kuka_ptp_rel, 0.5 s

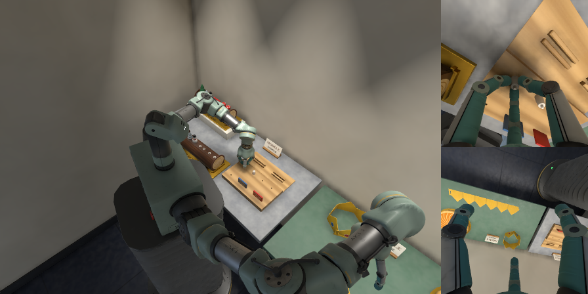R joints -10 125 19 85 -97 120 56, 387 -506 467, 0 0 -100, 0 100 0, 142, tips 0 -82 147, 71 41 147, -71 41 147. L joints 79 38 -103 99 -127 86 34, 485 194 52, 0 0 -100, 100 -9 0, 14, tips 0 15 147, 13 -7 147, -12 -7 147. Torso joints 480. Base. Camera -54 -579 1193, 30 61 -73, 89 -45 -1

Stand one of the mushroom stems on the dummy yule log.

L: PTP_REL {A1 -0.01, A2 0.02, A3 0.01, A4 -0.04, A5 0.03, A6 -0.02, A7 -0.05}
L: GRIP(0.0)
L: SET_thumb({thumb_x 0.0, thumb_y -6.8, thumb_z -3.6})
L: SET_index({index_x -9.2, index_y 5.4, index_z -5.7})
L: SET_middle({middle_x 8.6, middle_y 5.6, middle_z -5.5})
